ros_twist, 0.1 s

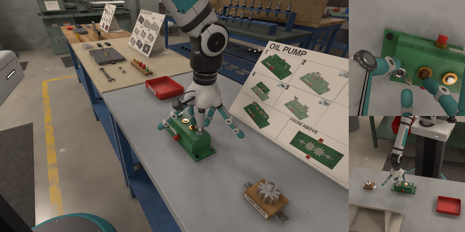R 634 -11 82, 0 0 -100, 46 89 0, 43, tips 0 -28 146, 112 -36 130, 19 25 147, -17 23 147, -112 -36 130. Base. Camera 422 -411 432, 26 78 -57, 95 -31 0

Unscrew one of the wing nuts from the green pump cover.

twist: {linear: {x: 0.073, y: 0.010, z: 0.001}, angular: {x: 0.00, y: 0.00, z: 0.00}}
gripper: {position: 0.044}
thumb: {thumb_x: 0.000, thumb_y: 0.000, thumb_z: 0.000}
index: {index_x: 0.000, index_y: 0.000, index_z: 0.000}
middle: {middle_x: 0.000, middle_y: 0.000, middle_z: 0.000}
ring: {ring_x: 0.000, ring_y: 0.000, ring_z: 0.000}
little: {little_x: 0.000, little_y: 0.000, little_z: 0.000}
cmd_vel: {linear: {x: 0.000, y: 0.000}, angular: {z: 0.00}}
